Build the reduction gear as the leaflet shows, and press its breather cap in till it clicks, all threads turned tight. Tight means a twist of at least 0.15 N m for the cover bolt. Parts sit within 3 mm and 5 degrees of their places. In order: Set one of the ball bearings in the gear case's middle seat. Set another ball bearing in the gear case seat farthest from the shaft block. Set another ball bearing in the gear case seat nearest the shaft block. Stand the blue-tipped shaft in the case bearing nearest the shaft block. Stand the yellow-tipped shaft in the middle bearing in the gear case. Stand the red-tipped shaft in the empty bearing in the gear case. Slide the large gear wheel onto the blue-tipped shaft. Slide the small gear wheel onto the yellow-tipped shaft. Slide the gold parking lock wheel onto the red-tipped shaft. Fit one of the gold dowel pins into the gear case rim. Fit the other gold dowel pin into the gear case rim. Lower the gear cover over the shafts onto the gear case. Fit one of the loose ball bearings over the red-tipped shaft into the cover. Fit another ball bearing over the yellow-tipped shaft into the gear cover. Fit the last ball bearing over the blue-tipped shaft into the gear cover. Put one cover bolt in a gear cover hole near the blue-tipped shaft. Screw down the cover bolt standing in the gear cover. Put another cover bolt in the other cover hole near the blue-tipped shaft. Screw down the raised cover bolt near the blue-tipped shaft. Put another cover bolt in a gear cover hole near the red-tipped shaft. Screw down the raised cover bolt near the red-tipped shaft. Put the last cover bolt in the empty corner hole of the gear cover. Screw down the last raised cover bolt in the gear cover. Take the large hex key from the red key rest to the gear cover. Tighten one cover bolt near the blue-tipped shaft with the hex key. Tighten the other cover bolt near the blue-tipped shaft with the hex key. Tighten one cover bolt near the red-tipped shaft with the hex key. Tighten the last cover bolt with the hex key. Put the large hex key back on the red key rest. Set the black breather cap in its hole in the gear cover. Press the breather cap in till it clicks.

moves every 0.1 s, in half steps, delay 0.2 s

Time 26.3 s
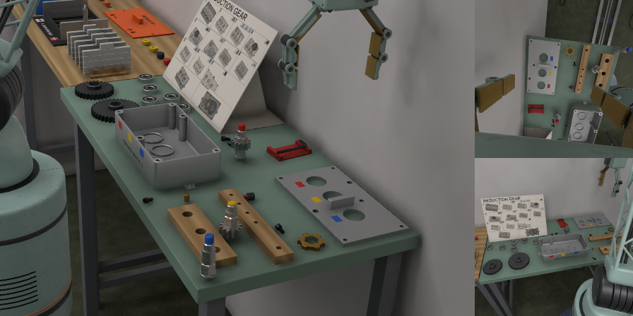C528 R552642608500600500409500458176e445507605

hold
B496500500
B485500500
B470499500
B457499500
B449499500
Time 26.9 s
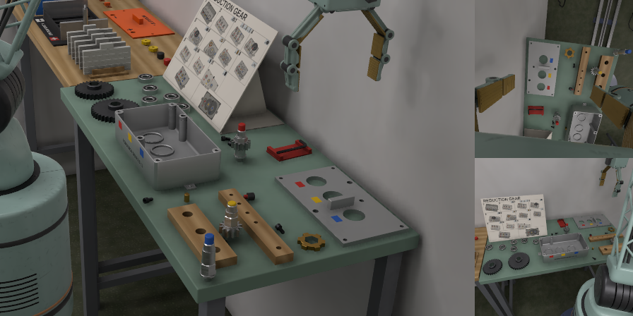C528 R554642605500600499409500458176e446507603

B447499500
B450499500
B459499500
B471500500
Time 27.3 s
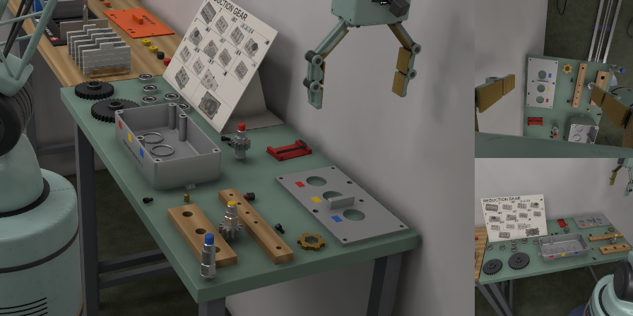C528 R565642582500600500409500458176e458507580

B485500500
hold
hold
hold
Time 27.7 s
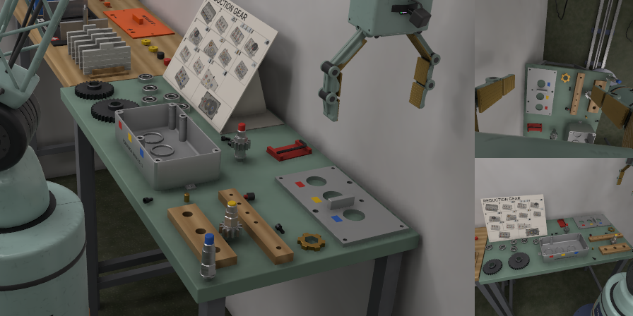C528 R568642575500600501409500458176e462507572

hold
hold
R498500504500500500460
R484506525500500500460
R467512552500500500460
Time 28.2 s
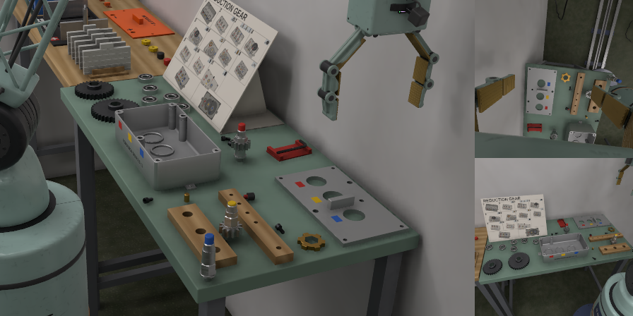C528 R568642575500600500409500458176e461507572

R450516578500500500460
R441520596500500500460
R435522605500500500460
R435524608501500502460
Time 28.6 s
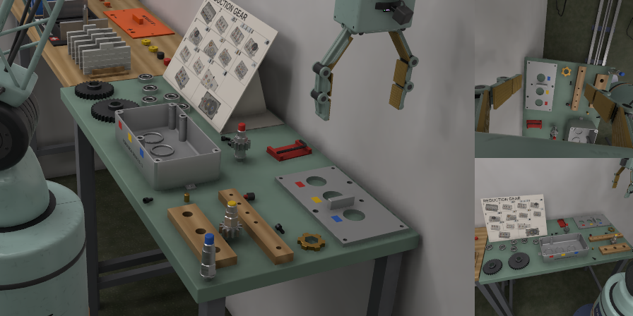C528 R562644586500600500409500458145e457506576

R432522608504500502460
R434524609504498502468
R432524608
R434524609
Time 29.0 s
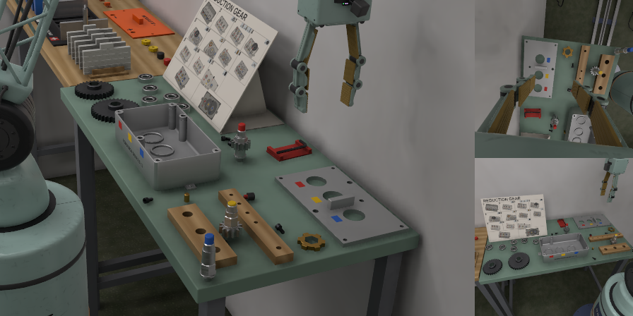C528 R547650609501600498409500458087e449503585

R434522609
R432524610
R432524610
R434524609
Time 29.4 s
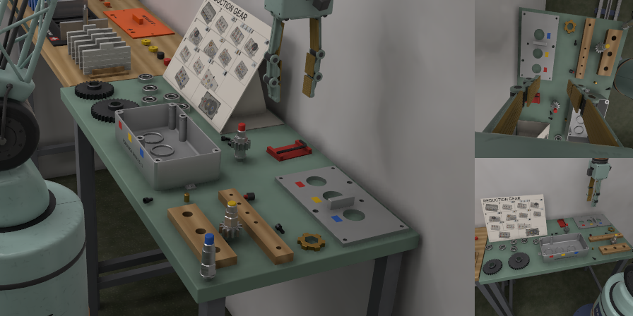C528 R532655633501600498410500457069e444502594

R434524609
R434524609
R434524609
R434526609
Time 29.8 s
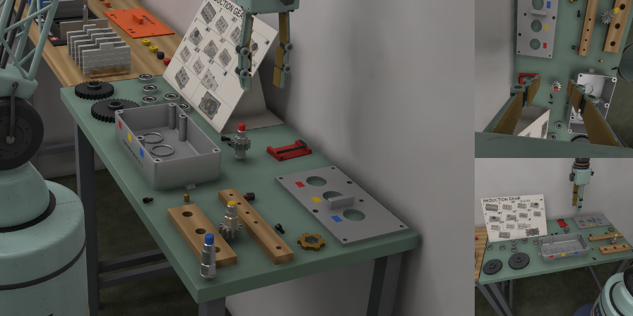C528 R516661660501600498410500457069e440504607

R434526609
R432524610
R435524611
R433524612
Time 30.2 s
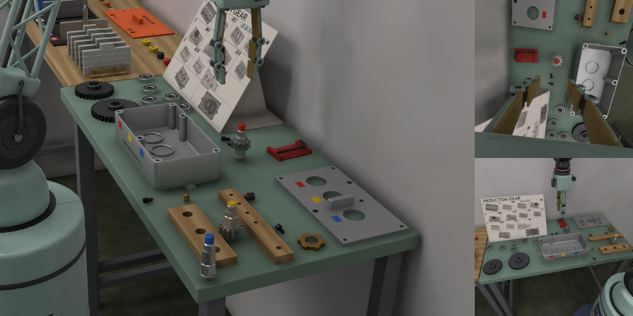C528 R503666680501600498410500457069e438506616

R434524609
R434524609
R433526612
R433526612
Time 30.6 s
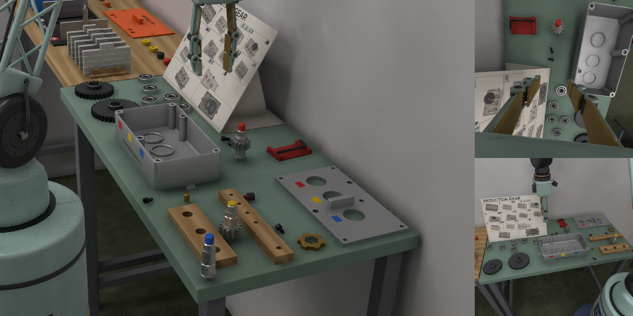C528 R486671707501600498410500457069e435512635

R433526612
R435524611
R435524611
R435526611
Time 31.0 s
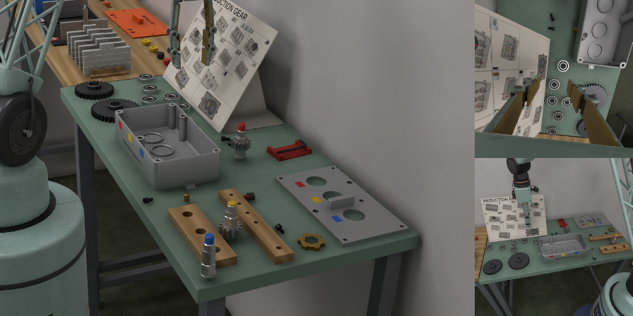C528 R471677731501600498410500457069e431519651

R433526612
R433526612
R435526608
R437524607
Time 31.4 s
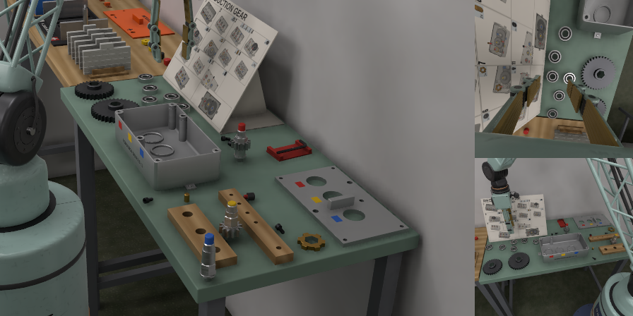C528 R458681752501600498410500457069e427526664

R445522595
R455518579
R468514559
R475510543
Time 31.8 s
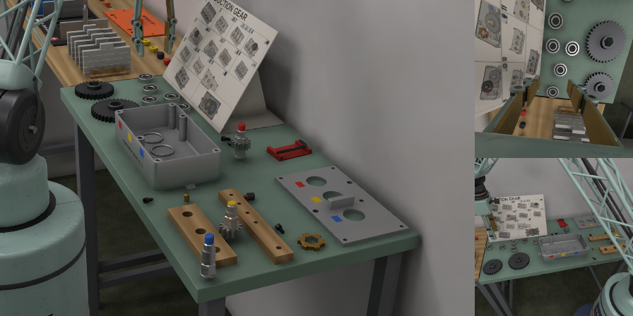C528 R444686774501600498410500457069e421538679

R487506528
R492504516
hold
hold
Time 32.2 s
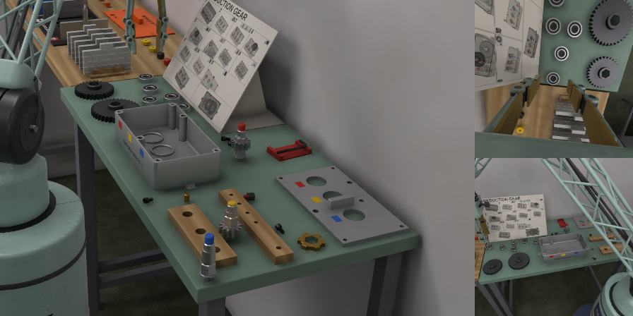C528 R438689784500600499410500457069e418543686

hold
hold
R500510500e501512502
R500526500e501528502
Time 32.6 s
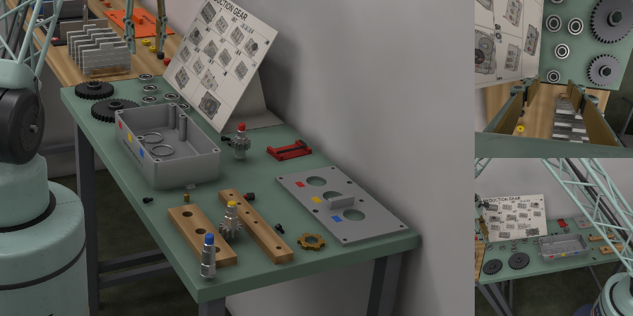C528 R438689785500600500410500457069e418543686

R500544500e501542502
R500548500e500546503
R500546500e500546503
R500538500e500542500
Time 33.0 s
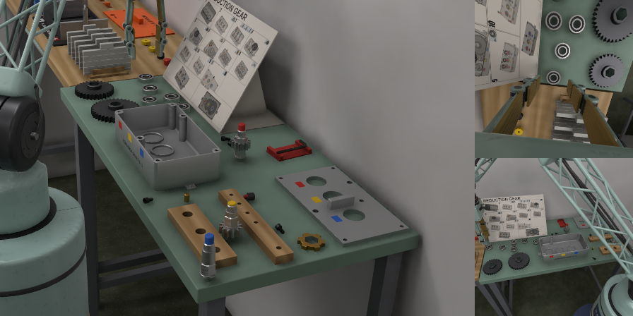C528 R438694785500600500410500457069e418548686

R500526500e500530497
hold
hold
hold
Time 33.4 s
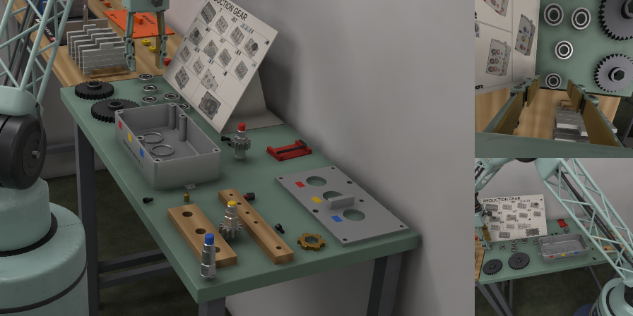C528 R438703785500600500410500457070e418557686

R500502500
hold
R500506500
R500520503
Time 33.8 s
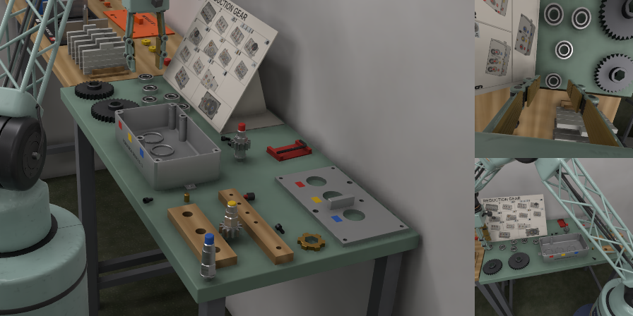C528 R438703785500600500410500457069e418557686

R500532503
R500532503
R500522500
R500512500500500500500
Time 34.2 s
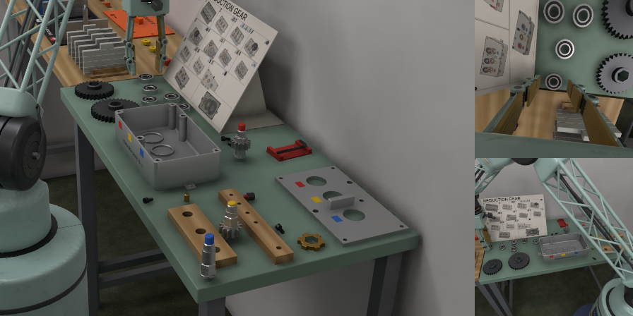C528 R438707785500600500410500457069e418559687

R500508500
hold
hold
hold
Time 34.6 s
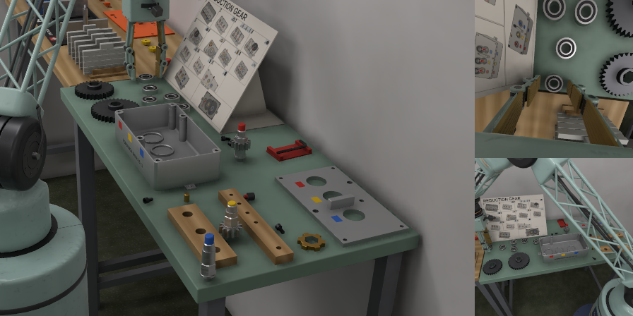C528 R438710785500600500410500457069e418561689

R500500500500500500460
R500500500500500500460
R500500500500500500460
R500500500500500500460
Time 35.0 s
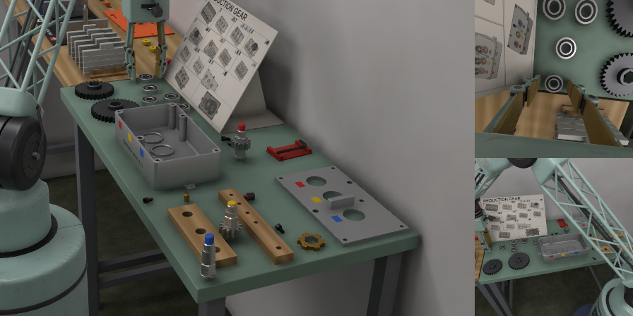C528 R438710785500600500410500457061e418561689

R500500500500500500460
R500500500500500500490
R502492496500500500490
R503474488500500500490
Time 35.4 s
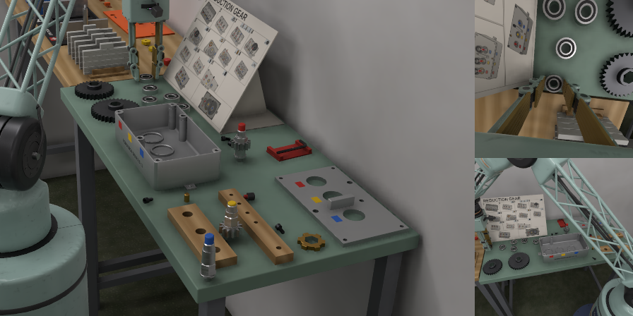C528 R438710785500600500410500457046e418561689

R506458469
R511454440
R517462415
R520468403
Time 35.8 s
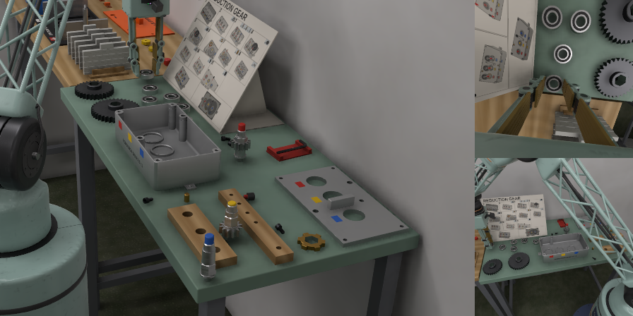C528 R439703778500600501410501457046e418553681

R520474400
R520476400
R520478400
R520476400
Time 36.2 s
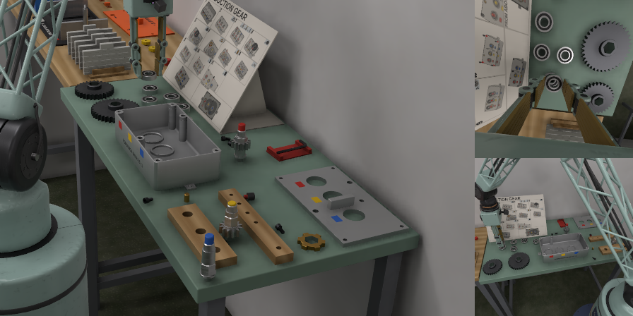C528 R444697757500600502410501457046e420540665

R521476399
R520476400
R520478400
R521478401
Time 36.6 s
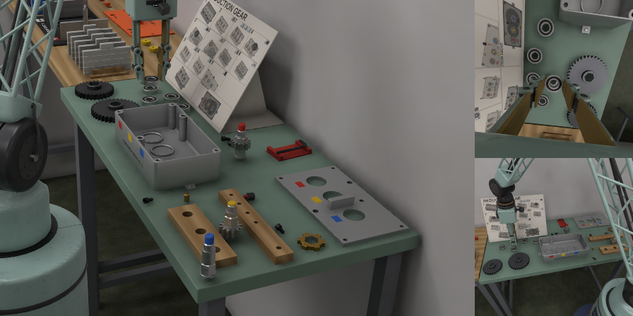C528 R448693737500600502410501457046e420532653

R521478399
R520476400
R521476399
R521476401
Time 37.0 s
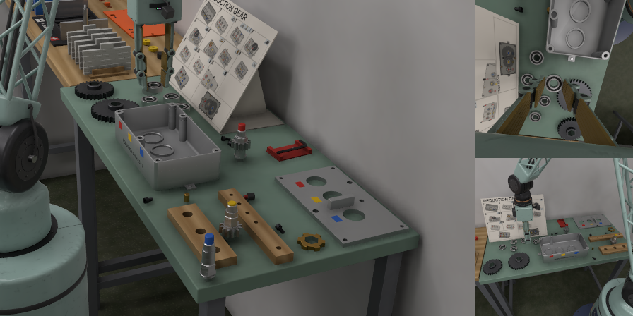C528 R453687712500600502410501457046e420521632

R520478400
R521478399
R521482399
R521492399
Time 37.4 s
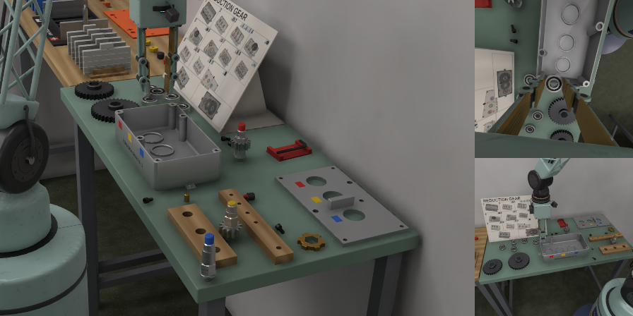C528 R456683693500600502410501457046e419516619

R519514408
R515548429
R509574454
R505578478
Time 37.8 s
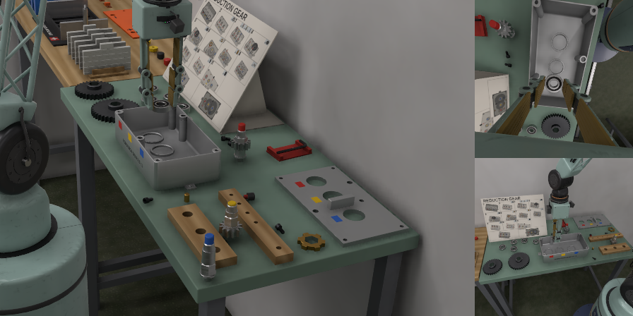C528 R461686671499600502410500457046e418512605

R502566493496500498500
R500550500
R500534500
R500520500
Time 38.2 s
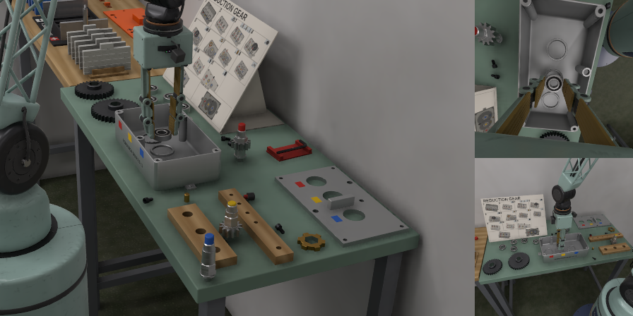C528 R462701668500600499410499457046e426517616

R500510500
hold
hold
hold
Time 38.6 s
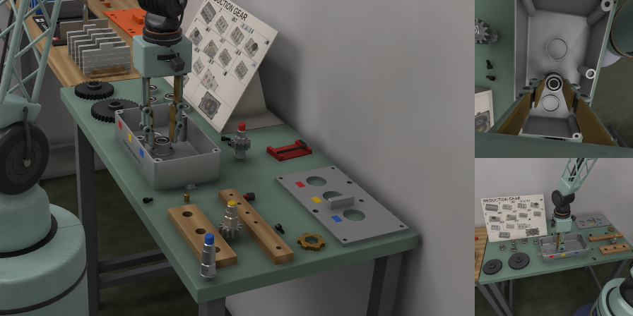C528 R462704668500600499410500457046e427518619

R502500499
R502504499
R502506499501500502500
R503508500
R500508500
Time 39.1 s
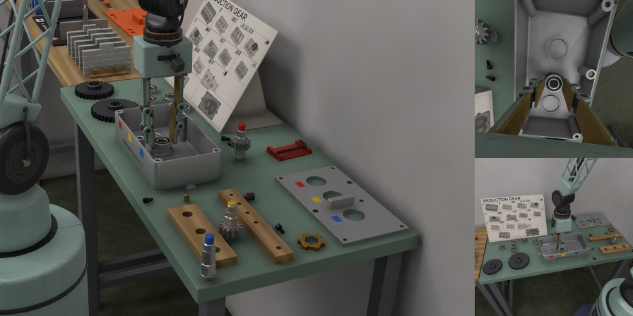C528 R462705668500600500410500457046e428518619

R500510500
R500508500
R500506500
R500506500
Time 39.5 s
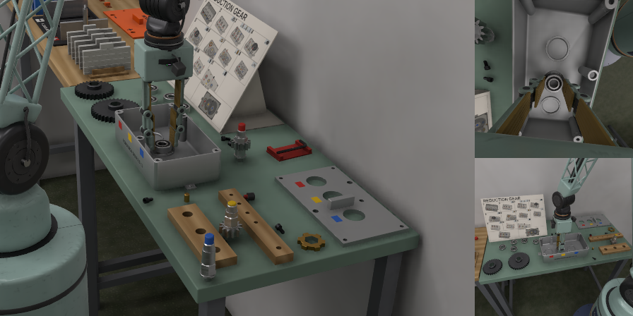C528 R462707668499600500410499457046e430519621

R500506500
R500506500
hold
hold
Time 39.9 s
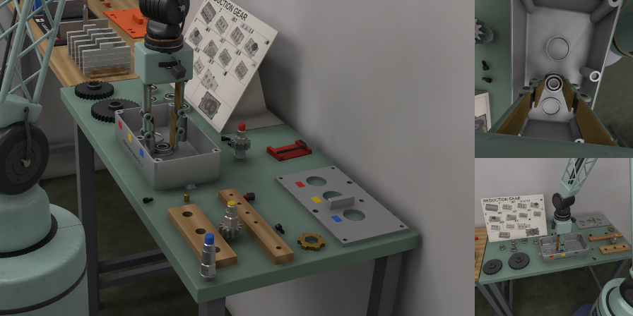C528 R462708668499600500410499457046e430520622

R500504500500500500524
hold
hold
hold
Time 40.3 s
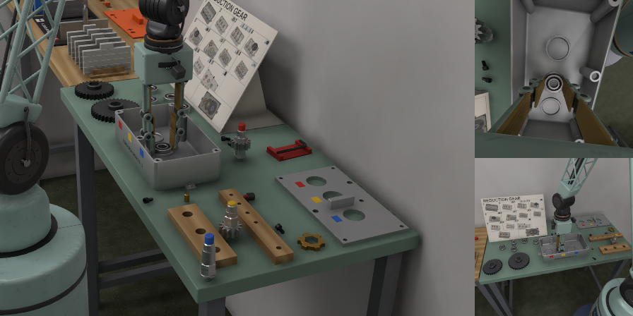C528 R462708668500600500410500457049e430520622

hold
hold
R500490500
R500468500
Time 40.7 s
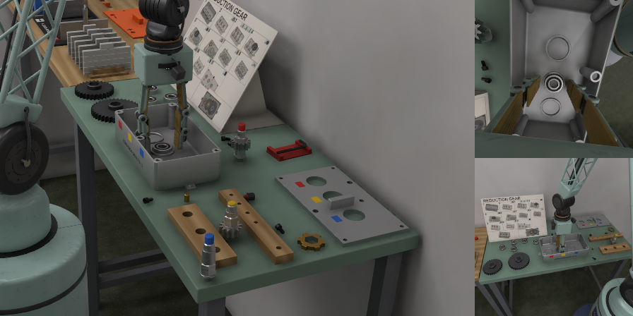C528 R462709668500600500410500457070e431520622

R500444500
R501420504
R504410515500504500500
R507412535498508501500
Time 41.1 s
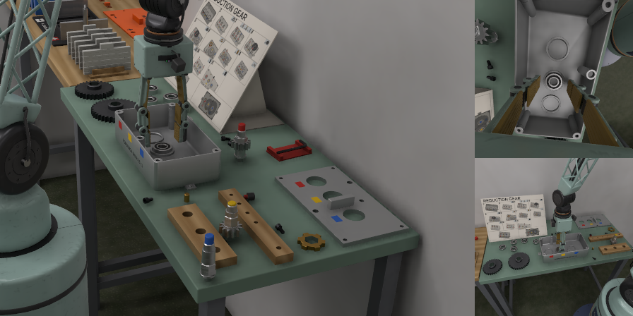C528 R462702668500600500410500457070e427517616

R513428558498514501500
R518452580498518501500
R521472593498520501500
R521488603500520500500
